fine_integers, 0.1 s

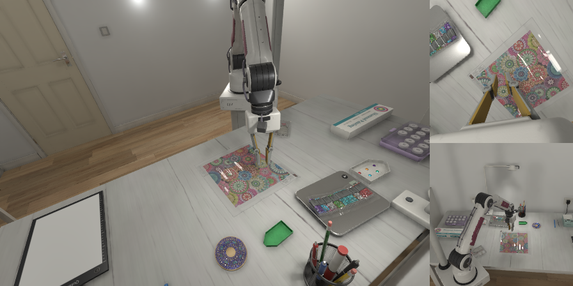R 584 169 98, 11 6 -99, 30 -95 -2, 20. Camera 1106 202 561, -75 -29 -59, -28 95 -12
58432,16882,9825,-30602,-4648,-1846,1954

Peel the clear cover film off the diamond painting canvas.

57598,9957,9425,-30977,-3191,-1222,1958
